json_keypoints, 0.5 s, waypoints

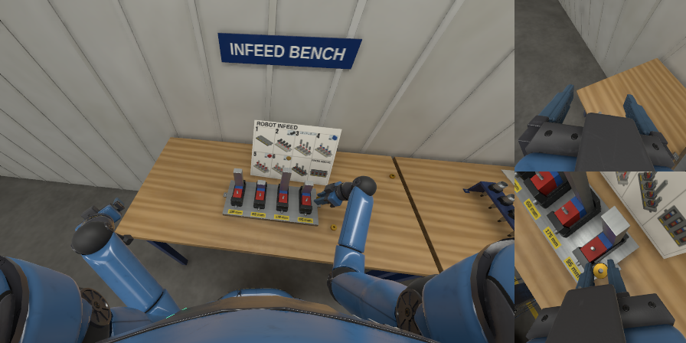R 510 -290 108, 28 40 -87, 82 -58 0, 27. L 393 507 265, 58 55 -60, 71 -70 5, 94. Base. Camera 105 -2 851, 61 -2 -80, -3 -100 0
{"right": {"points": [476.2, -338.3, 212.8, 490.9, -276.9, 108.0, 529.2, -304.0, 108.0]}, "left": {"points": [322.4, 441.5, 336.6, 433.0, 467.3, 267.7, 352.0, 547.3, 261.9]}, "base": [0.0, 0.0, 0.000]}

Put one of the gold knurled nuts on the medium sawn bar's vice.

{"right": {"points": [494.9, -295.1, 214.2, 519.5, -239.9, 110.0, 536.5, -251.5, 109.9]}, "left": {"points": [322.3, 441.6, 336.6, 433.0, 467.3, 267.8, 352.0, 547.4, 261.9]}, "base": [0.0, 0.2, 0.000]}
